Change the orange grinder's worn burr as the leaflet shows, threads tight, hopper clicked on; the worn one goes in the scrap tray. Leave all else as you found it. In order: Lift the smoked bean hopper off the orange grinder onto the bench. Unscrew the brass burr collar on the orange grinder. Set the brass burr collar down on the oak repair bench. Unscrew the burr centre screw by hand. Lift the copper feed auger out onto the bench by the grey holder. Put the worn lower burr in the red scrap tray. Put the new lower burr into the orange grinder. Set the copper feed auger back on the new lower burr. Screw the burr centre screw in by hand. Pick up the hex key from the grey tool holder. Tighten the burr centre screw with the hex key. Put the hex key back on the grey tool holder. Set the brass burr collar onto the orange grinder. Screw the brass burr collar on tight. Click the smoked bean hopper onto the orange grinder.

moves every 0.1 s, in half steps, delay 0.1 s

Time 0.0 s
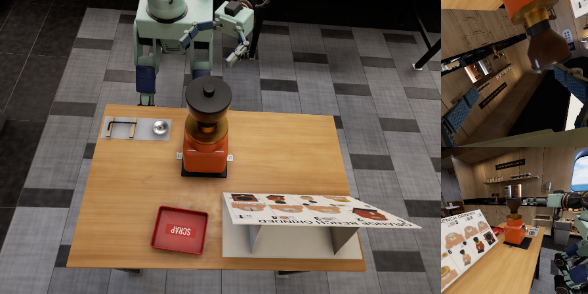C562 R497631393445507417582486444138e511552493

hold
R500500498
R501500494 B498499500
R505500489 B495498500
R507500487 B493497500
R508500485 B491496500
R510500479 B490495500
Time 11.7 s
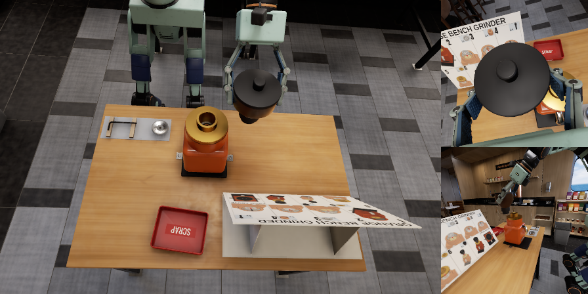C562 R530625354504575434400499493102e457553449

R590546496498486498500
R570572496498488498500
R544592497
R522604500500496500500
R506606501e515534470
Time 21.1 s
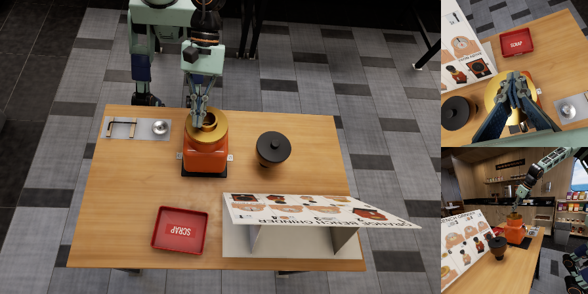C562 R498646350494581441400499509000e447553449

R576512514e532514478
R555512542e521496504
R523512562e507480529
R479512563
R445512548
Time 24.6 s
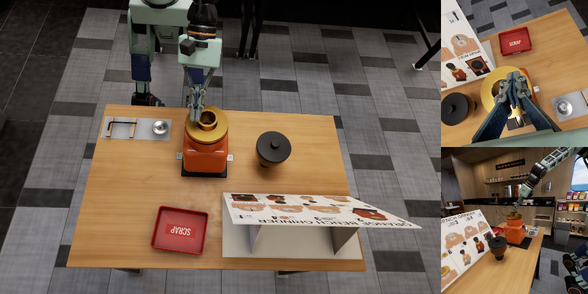C562 R494645354495581441400500508000e445549456

R575512484
R576512514
R551512545
R527514561
R509514545
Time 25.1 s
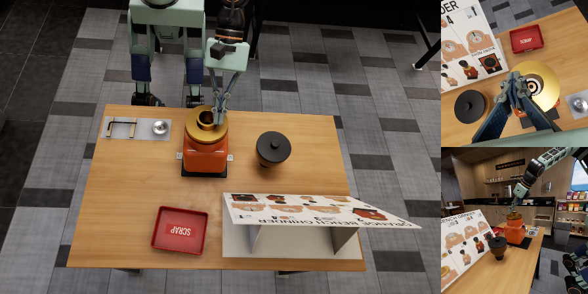C562 R508645355494580441400499509000e452553449

Re494498503
R503514510
hold
R503512508504500500540
R503504508504500500540
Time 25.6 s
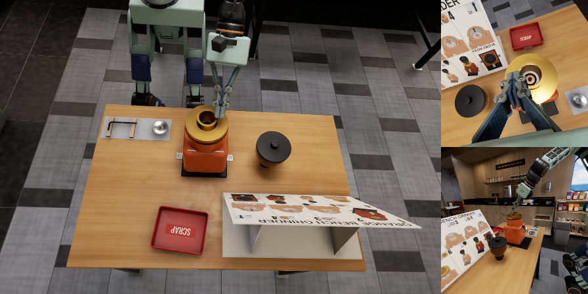C562 R509645358494580440400499509000e452551452

R501496508504502500540
R484494502504514500540
R467492493502526498540
R467494491500528498537
R469494491500526500527
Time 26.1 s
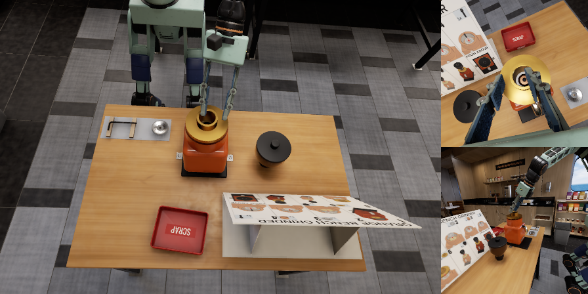C562 R504643358486581443403500523058e453551452

R481496494500516500500
R494502499
R500514502
R500526500
R500532498
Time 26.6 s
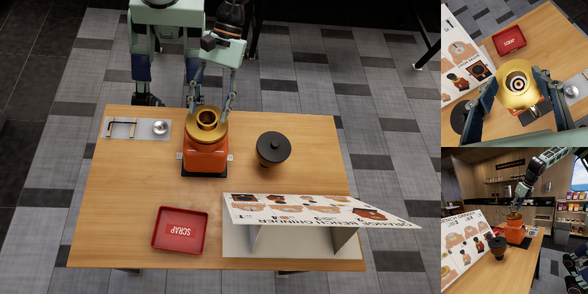C562 R501645357482581444405500530070e455552450

R500528500
R500516502
hold
hold
R500500500500500500473
hold
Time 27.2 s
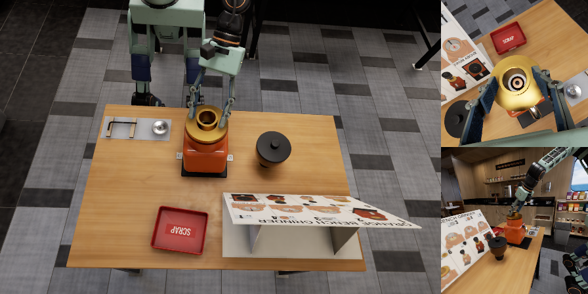C562 R501649357482581444405500530070e455553449

hold
hold
hold
hold
hold
